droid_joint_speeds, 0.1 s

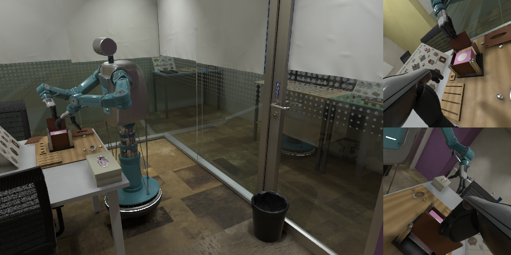R joints 54 19 -37 86 -100 89 132, 477 -53 958, -7 13 -99, -6 99 13, 0, tips 15 38 124, 19 52 126, 5 52 125. L joints 52 74 -56 125 74 -52 3, 419 251 951, 0 0 -100, -70 71 0, 96, tips 15 29 113, 22 -122 114, 4 -123 115. Torso joints 323. Base. Camera 530 2005 1517, -45 -82 -34, -87 49 -2

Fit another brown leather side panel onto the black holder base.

[-0.02, 0.00, -0.01, -0.01, -0.01, -0.02, -0.02, 1.00, 0.000, 0.000, 0.000, 0.000, 0.000, 0.000, 0.000, 0.000, 0.000, 0.00, 0.00, 0.00, 0.00, 0.00, 0.00, 0.00, 0.00, 0.000, 0.000, 0.000, 0.000, 0.000, 0.000, 0.000, 0.000, 0.000, 0.000, 0.000, 0.000, 0.00]
